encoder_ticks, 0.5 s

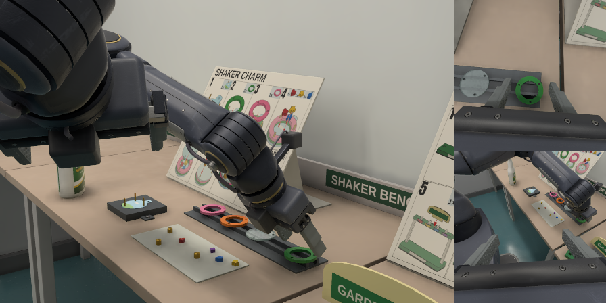R joints 3 -12 -7 143 51 52 54, 279 -93 266, 25 82 -51, 96 -25 8, 110. L joints 18 76 53 89 57 -69 92, 630 84 41, 60 13 -79, 22 -98 0, 65. Torso joints 457. Camera 200 -570 370, 40 89 -23, 91 -41 1
2085,1908,1964,3680,2630,2635,2666,110,2255,2918,2649,3066,2695,1265,3096,65,457

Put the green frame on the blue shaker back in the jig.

2085,1908,1963,3680,2630,2635,2665,110,2257,2933,2636,3060,2678,1274,3106,65,457
